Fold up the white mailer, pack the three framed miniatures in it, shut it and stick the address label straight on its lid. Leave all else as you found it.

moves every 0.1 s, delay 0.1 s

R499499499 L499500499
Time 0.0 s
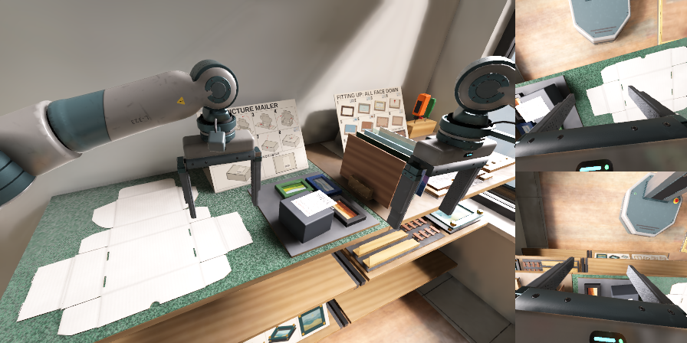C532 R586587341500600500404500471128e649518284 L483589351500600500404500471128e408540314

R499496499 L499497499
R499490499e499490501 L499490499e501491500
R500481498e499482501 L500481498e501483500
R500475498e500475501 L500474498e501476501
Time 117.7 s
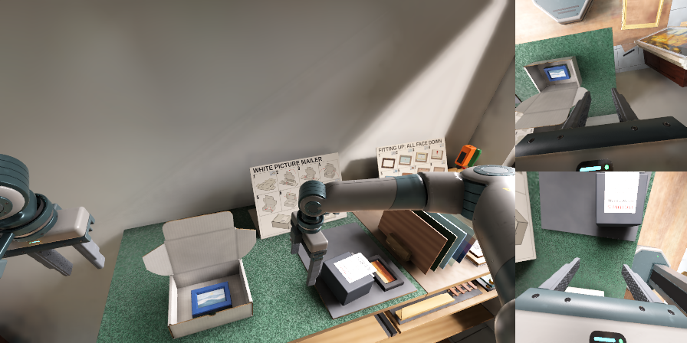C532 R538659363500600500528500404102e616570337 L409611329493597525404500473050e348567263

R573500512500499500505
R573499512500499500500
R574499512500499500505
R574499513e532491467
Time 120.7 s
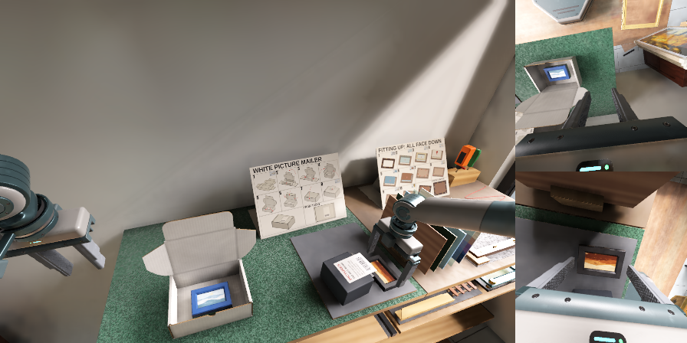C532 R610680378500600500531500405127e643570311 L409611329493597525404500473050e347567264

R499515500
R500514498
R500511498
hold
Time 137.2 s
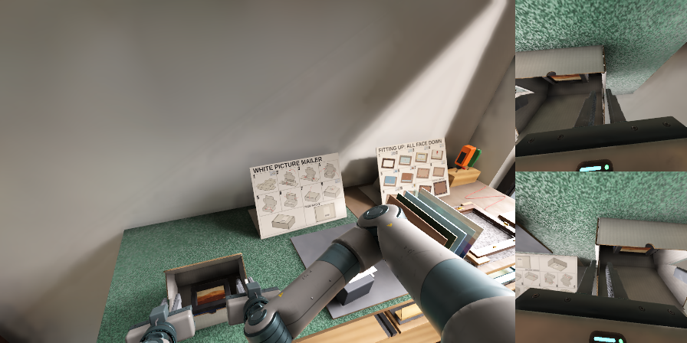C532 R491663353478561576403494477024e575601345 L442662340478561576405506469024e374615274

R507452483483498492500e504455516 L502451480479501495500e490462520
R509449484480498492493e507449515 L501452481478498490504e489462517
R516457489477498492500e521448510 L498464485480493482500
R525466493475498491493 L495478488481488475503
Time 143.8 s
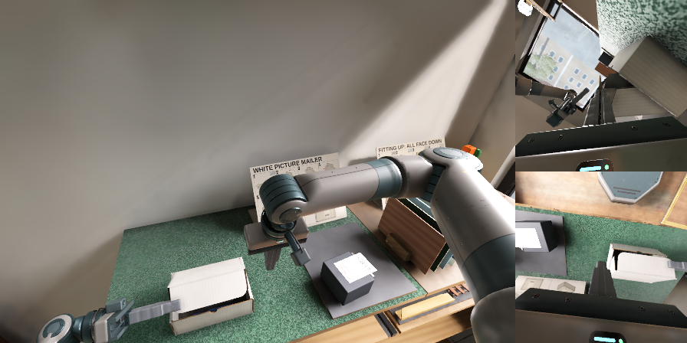C532 R509633345495598520404500473000e595565348 L451656334596500528479567571002e394653230

hold
hold
L500499499501500500500
L501496498494500498510
L501491496481500494509
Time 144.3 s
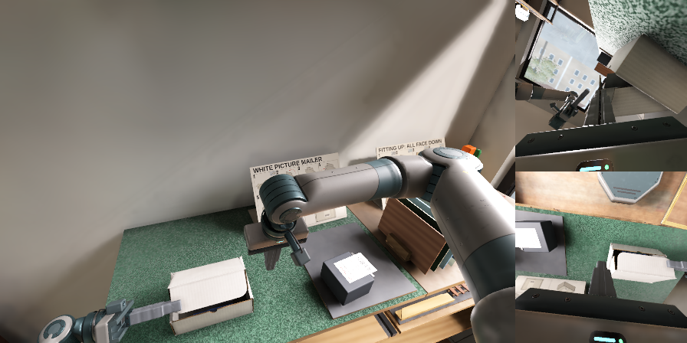C532 R509633345495598520404500473000e595565348 L451656334596501528478565573002e395653230

L502485494468500490519
L501482494460500488500
L501480496457500487526e479488497
L501479497456500487500
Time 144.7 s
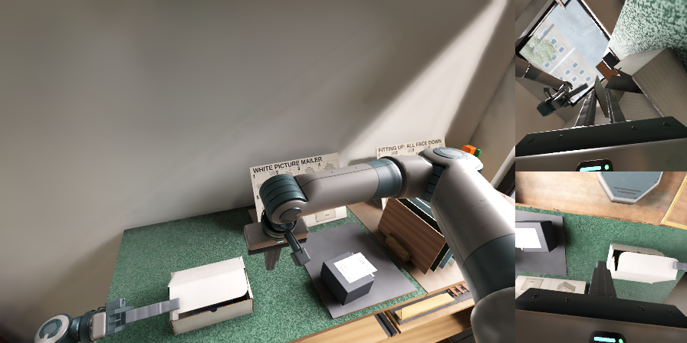C532 R509633345495598520404500473000e595565348 L452652333596500528486587547036e391652229

L492479496459500488508
L478481493465500490500
L462486490475500493505
L451492488486500495500
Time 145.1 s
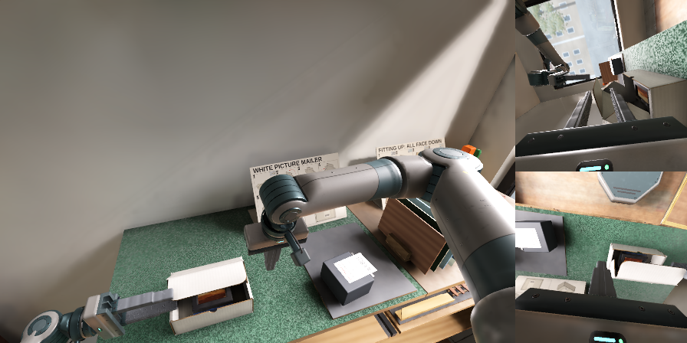C532 R509633345495598520404500473000e595566348 L448646331596501528498600505050e383647228

L452500497498501502522
L462507514508502511500
L475512533516504519524
L485517548521505524500
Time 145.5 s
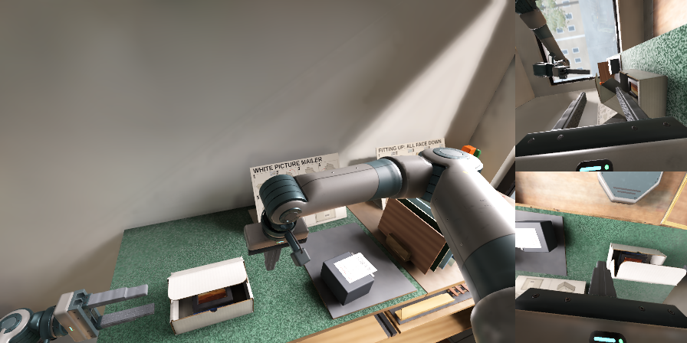C532 R509633345495598520404500473000e596566349 L434646332596505527494600502087e377642228

L490519556523505527524
L492520558524505528500
L495524556521504525504
L501530552515503518500
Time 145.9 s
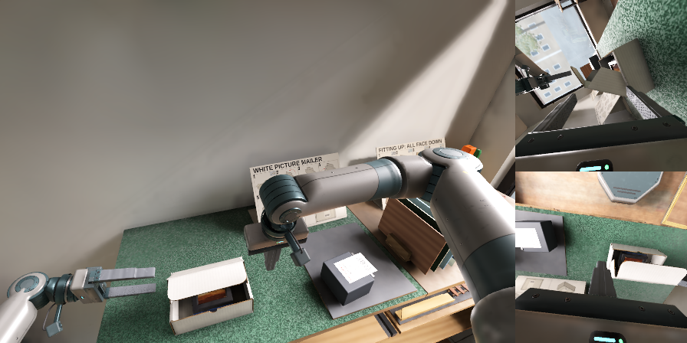C532 R509633345495598520404500473000e595566348 L430652349593525525468591528124e377637245

L504529541508501511500
L505521525
hold
hold
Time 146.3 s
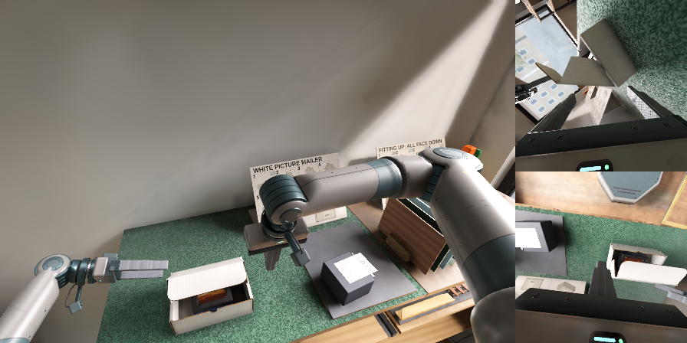C532 R509633345495598520404500473000e595565348 L431660362591534526458583537124e381634259

hold
hold
hold
hold
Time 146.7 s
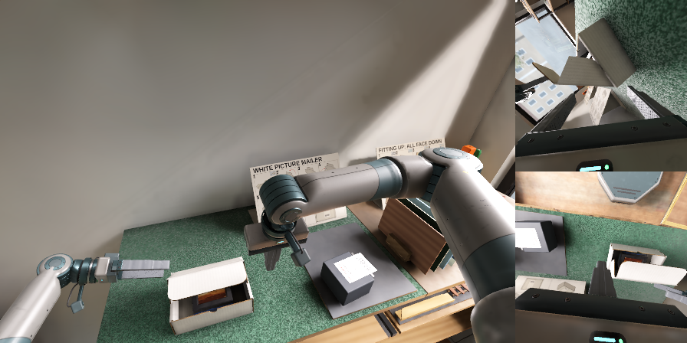C532 R509633345495598520404500473000e595565348 L431661362590534527458583537124e382634260

R480495493502500501500 L511503504499499500500
R459491487504499501500e450496515 L521506508498499499500
R440489483505499501500e430494520 L530509511497499499500
R433490483506499501500e422494518 L530511511
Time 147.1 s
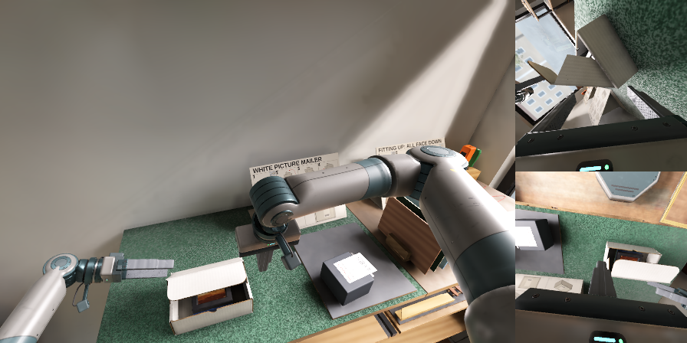C532 R501631343494597522404500473000e590566350 L435662364590534527458583536124e383635261

R431494484506499502500e419498512 L531512509
R431497485508499502500e420500508 L530511508500500500488
R431502488509500503500 L524507505501500501500
R431506490509500503500 L515504502502500501488
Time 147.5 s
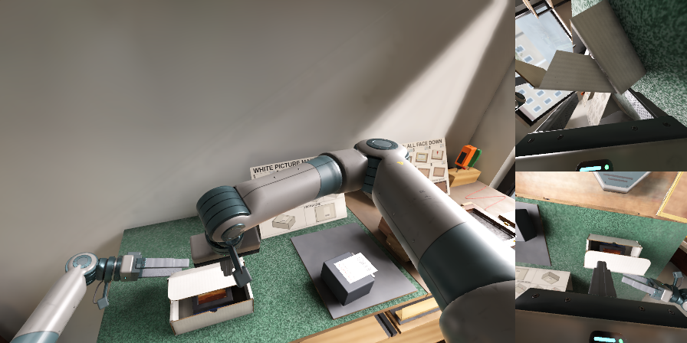C532 R480629339492595529404501472000e565564355 L445666367590534526458584534112e389637264

R434510491509500504500 L507502500503501501500
R439513491509499504500 L504501498504501501500
R455517490508499503500 L503502496505502501500
R471522488506500503500e465516491 L503502495506502502500
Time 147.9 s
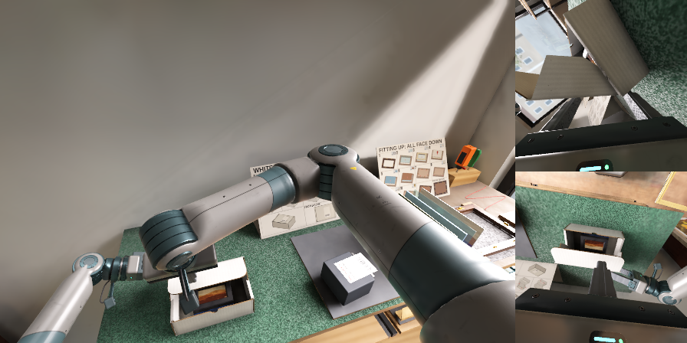C532 R459632336490592538404501472000e541566354 L447666368590534527458583537100e391637265

R488526486505500502500 L502501495507503503500
R498530485504500502500 L502501496508503503500
R503531485 L502500496508503503500
R504532486504499502500 L502501496508503502500
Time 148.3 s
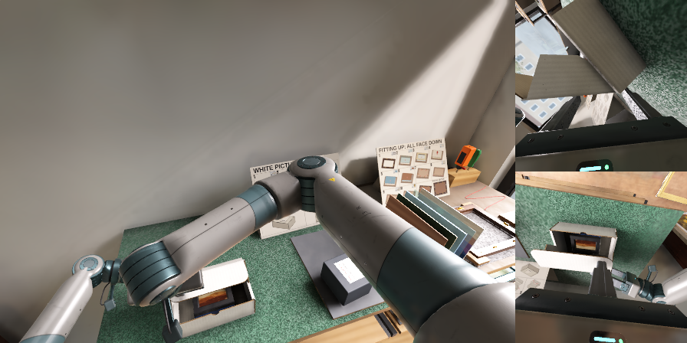C532 R454641332488589543404501472000e531572351 L448667367590534527457578545100e391638263

R504531489507500502500 L501500497506502502500
R503529493512500503500
R502527498516500505500e485520491 L501499498502501501500
R501526502518500506500
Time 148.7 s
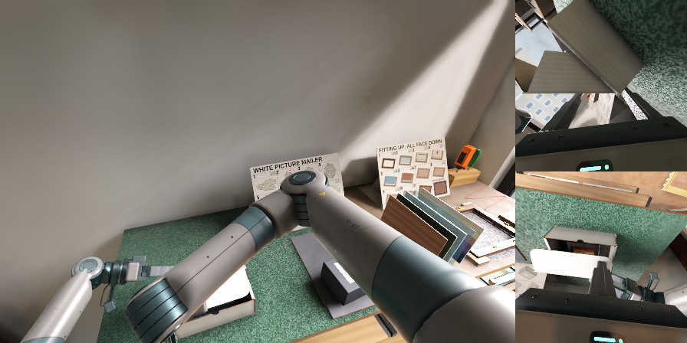C532 R455651329486585551404501472000e528580349 L448667366590534527456575550100e391639263

R500523505518500506500 L502500498502501501500e498497502
R499521507516500505500 L502500499502501501500
R498518510 L501500499503501501500
R498515512 L501500499
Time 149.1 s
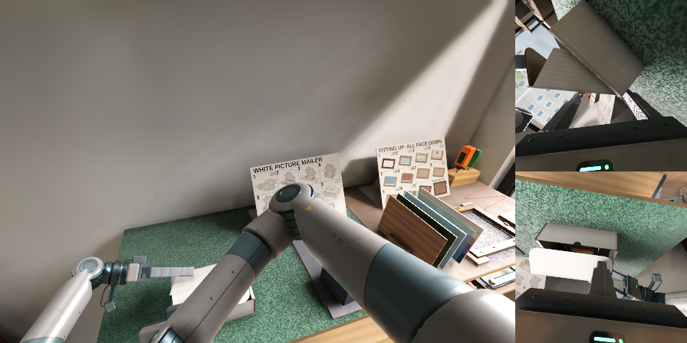C532 R454658331481573566404500472000e523587346 L448667366590535527456573552100e391639263

R498513513502500500500 L501500498503501501500
R498513512 L501501498504501501500
R499514509 L501501497506502502500
R500514505 L502502496507503502500
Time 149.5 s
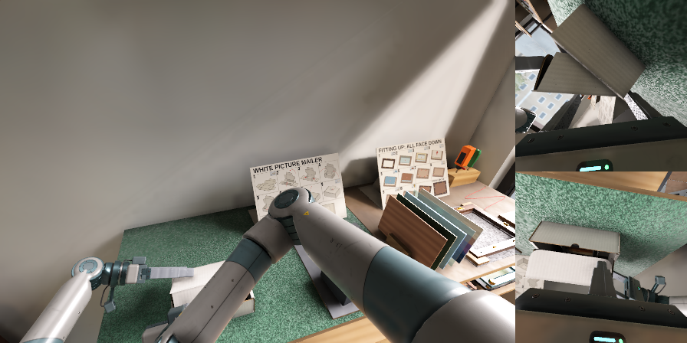C532 R453663334480571568404500472000e523589345 L448667366590534527456571555100e390639262

R501513501 L502503494509504503500
R502511499e501505499 L502504493511505503500
R502510497e500504499 L501504492511505504500
R502508497 L501505493512505504500
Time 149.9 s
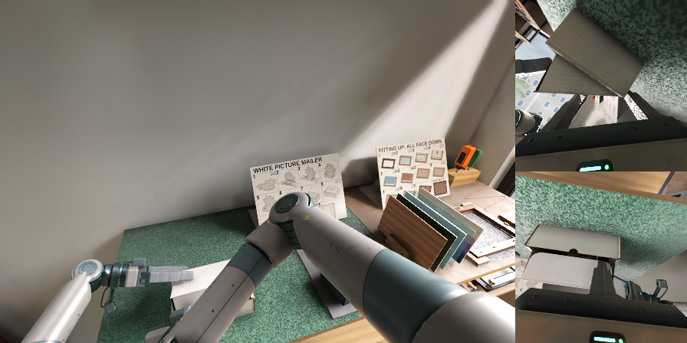C532 R453667334481571568404500472000e524592344 L448668364590534527457564564100e391639261

R502506497 L501505494511504504500
R502504498 L501505494511504504500
hold
R501500500 L501503496
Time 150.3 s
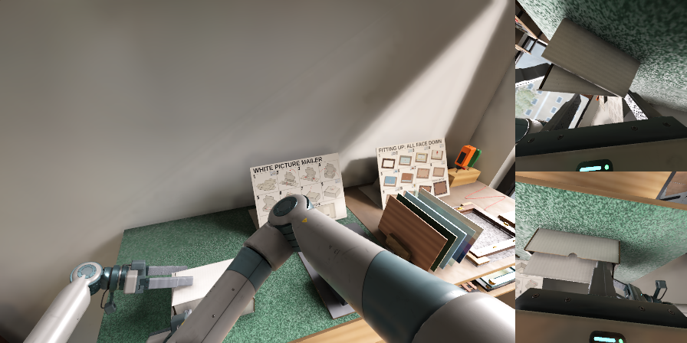C532 R454669333481571568404500472000e523593344 L448669363590534527458554573100e391641260

hold
L501503498501501501500
L501502498
hold
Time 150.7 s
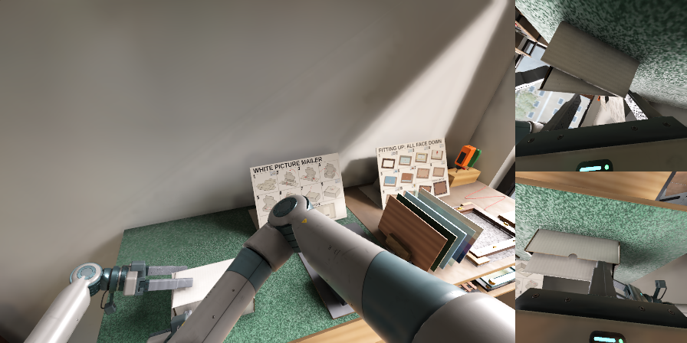C532 R454669333481571568404500472000e523593344 L448669363590534527458552574100e391641259

hold
R506490494495500499500
R513481488489500497500 L501502498501501501500
R523475487485500496500e526477516 L501504496507503503500
R532476490483500495500 L501506493514506505500
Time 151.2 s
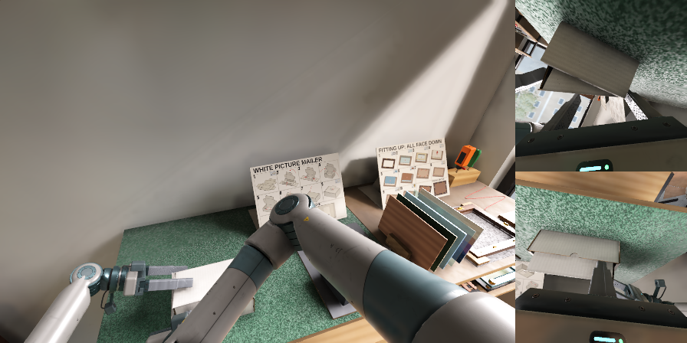C532 R454668332481572566404500472000e525592345 L448669363590533527458552574100e391641259

R542480500483500495500 L500510490522509508500
R550483509482500495500e565472520 L500511489527510509500
R556485517482500495500e576469518 L499512491526510509500
R559486520482500495500e581467514 L500510493522509507500
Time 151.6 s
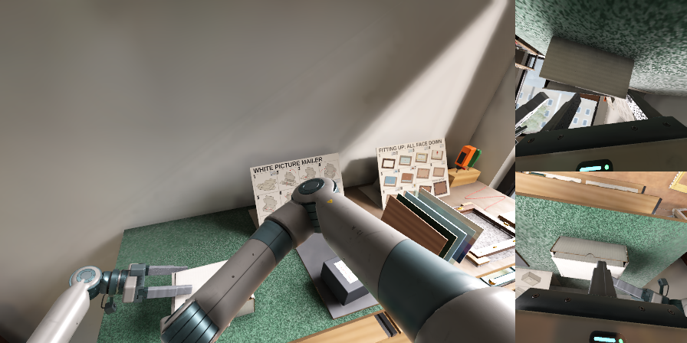C532 R467660330486585550404500472000e539584351 L448671361590534527462534586100e392642257

R560487522482500495500 L500507495515506505500
R560488521482500495500
R559488522482501495500
R555488521483501495500
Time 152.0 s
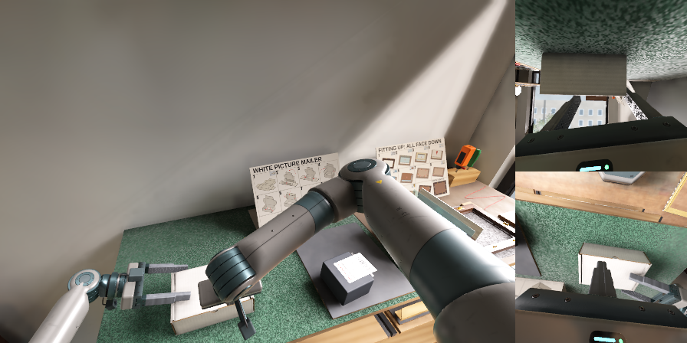C532 R485656337490594532404500472000e564574354 L447671360591532527467515593100e391643257

R540491515487501496500
hold
R508498502497500499500
hold
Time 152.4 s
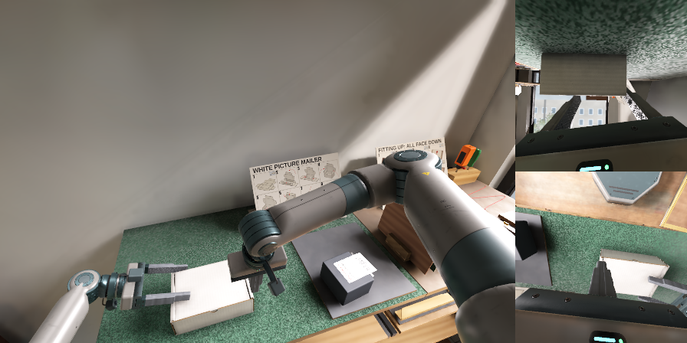C532 R499653343495598517404500472000e582569352 L447671360591532527467515593100e391643257

hold
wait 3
R499500500
hold
hold
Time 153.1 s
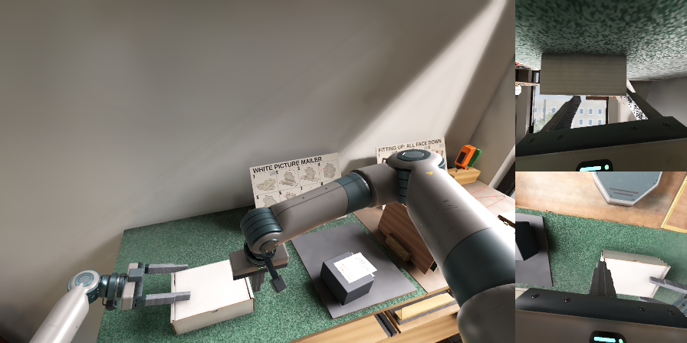C532 R500653343495598517404500472000e583568352 L447671360591531527467516593100e392643257

hold
R518498506499484498510e520489495
R536497512498469496514e541481489
R551495518498456495500
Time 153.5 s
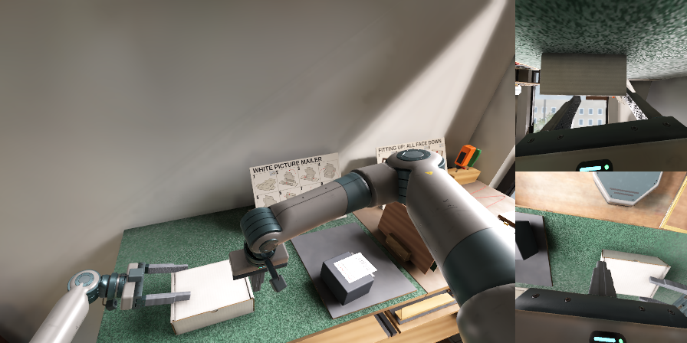C532 R500653343495599516405500469009e584568352 L447671360591531527467516593100e392643257

R557495519497451495507
R558494520497450495500
R558494520497450495507
R557494520497449494500
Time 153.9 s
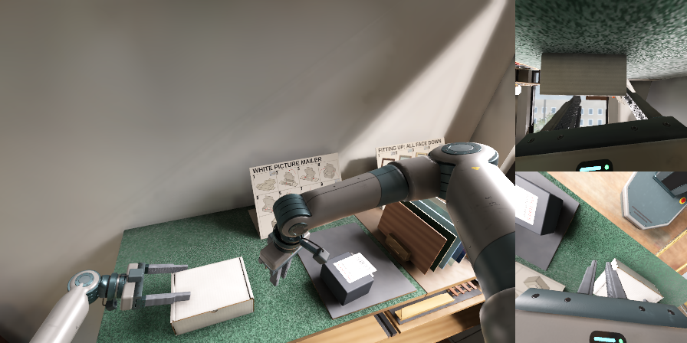C532 R517651350494599511432503427021e603561345 L447671360591532527467516593100e391643257

R557494520497449494507e541485475 Le500501500
R557494520497449494500e536485476
R556494520497449494508
R553495518498449495500
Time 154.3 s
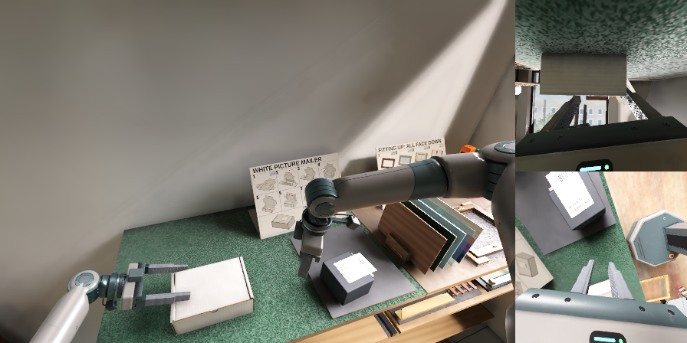C532 R536649356495600504481503402035e618556337 L447671360591532527467516593100e391643257

R549497516499449496515
R545498514501450500500
R541499512503450503515
R537501511503450506500e531503470
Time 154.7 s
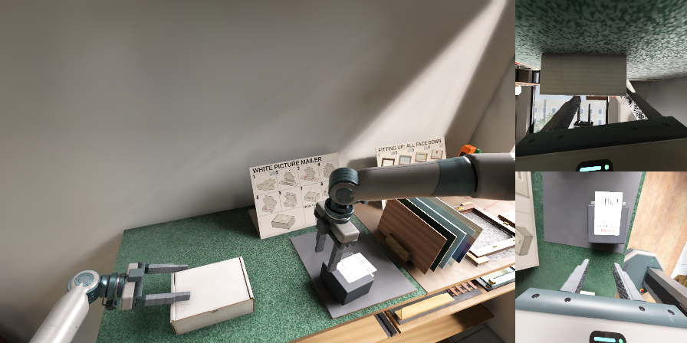C532 R550648362498600501530501405058e628555329 L447671360591532527467516593100e391643257

R534502509504450507515e528502471
R532502509504450508500
R530502509504451508515
R531502509504451508500
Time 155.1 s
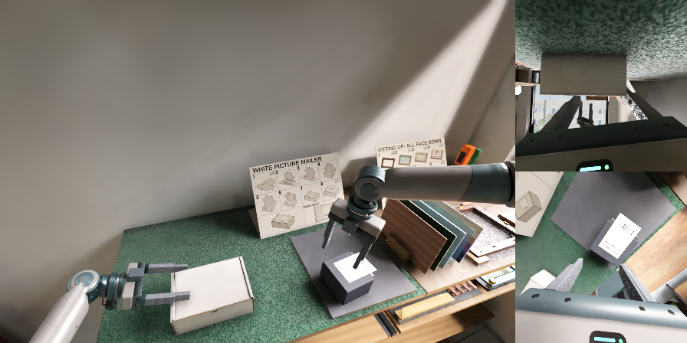C532 R564648366490599501579509440088e637555319 L447671360591532527467516593100e391643257

R530502509504451508515
R531502508504450508500
R530503508504451508510
R527509507504455508500e503505497
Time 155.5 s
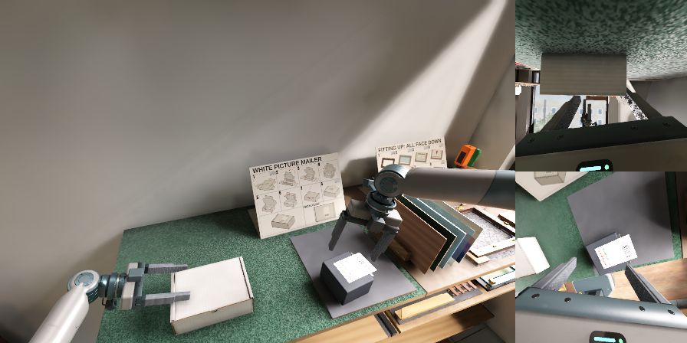C532 R574649369481598497598518490118e643558312 L447671360591532527467516593100e391643257

R523515506503462507500e499504502
R515514504502474504500
hold
hold
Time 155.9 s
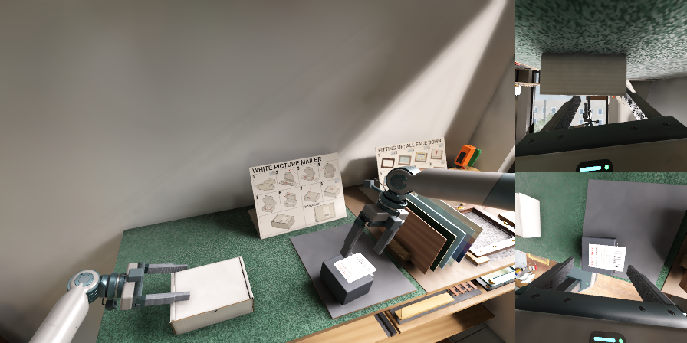C532 R582653371476597490591526533128e643559312 L447671360591532527467516593100e391643257

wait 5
R499499499
R498499499
hold
hold
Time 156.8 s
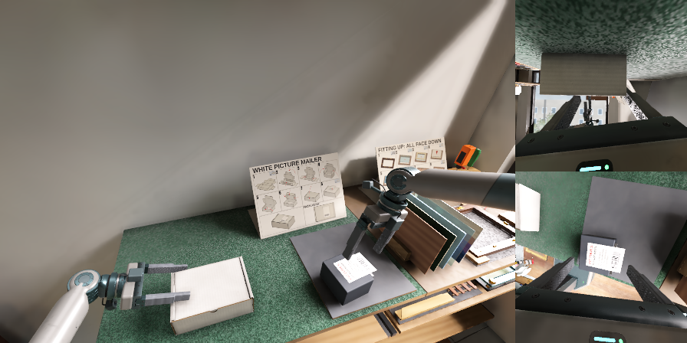C532 R582654371476597490589526537128e643559312 L447671360591532527467516593100e391643257

R499499499
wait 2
R499513499
R498527499501499500500
R498539499
R497541500501498500500
